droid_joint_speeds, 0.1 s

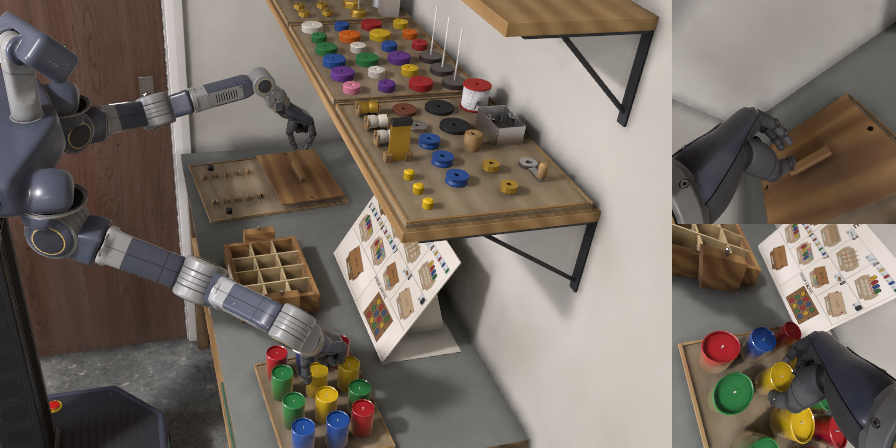R joints 17 67 54 53 -11 -105 -91, 565 -440 893, 0 0 -100, 74 67 0, 28, tips 15 17 125, 15 76 126, 6 44 74, -10 40 66, -21 39 60. L joints 39 80 -59 38 60 -63 -1, 710 420 949, 0 0 -100, -100 -9 0, 16, tips 15 -32 124, 23 -63 125, 6 -62 125, -10 -40 66, -21 -39 60. Torso joints 535. Base. Camera 269 -1533 2026, 23 80 -56, 97 -24 5

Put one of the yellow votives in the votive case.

[0.00, 0.00, 0.00, 0.00, 0.00, 0.00, 0.00, 0.76, 0.000, 0.000, 0.000, 0.007, -0.031, -0.005, 0.000, 0.000, 0.000, 0.000, 0.000, 0.000, 0.000, 0.000, 0.000, 0.00, 0.00, 0.00, -0.01, 0.00, 0.00, 0.00, 0.84, 0.000, 0.000, 0.000, 0.000, 0.000, 0.000, 0.000, 0.000, 0.000, 0.000, 0.000, 0.000, 0.000, 0.000, 0.000, 0.000, 0.000, 0.000, 0.00]
